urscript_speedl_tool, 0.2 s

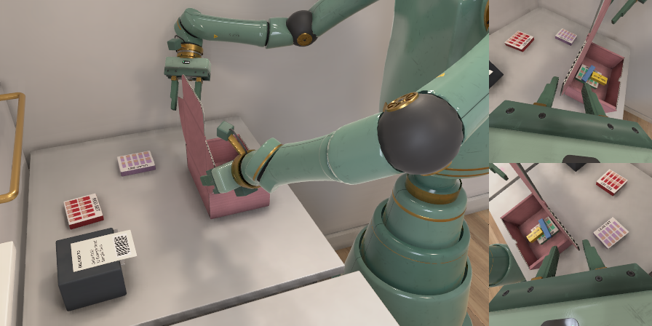R -151 552 1046, -8 77 -63, -99 0 13, 46. L -55 565 765, -49 58 65, 80 1 60, 46. Base. Camera 712, 0 57 82, 100 0 0

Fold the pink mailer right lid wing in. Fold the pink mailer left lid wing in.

speedl(in_tool([-0.029, -0.021, 0.031, 0.14, 0.01, -0.14]), a=5) # right
rq_move(149) # right
speedl(in_tool([0.003, 0.005, 0.006, -0.02, 0.00, 0.02]), a=5) # left
rq_move(149) # left
set_base([0.000, 0.000, 0.00])
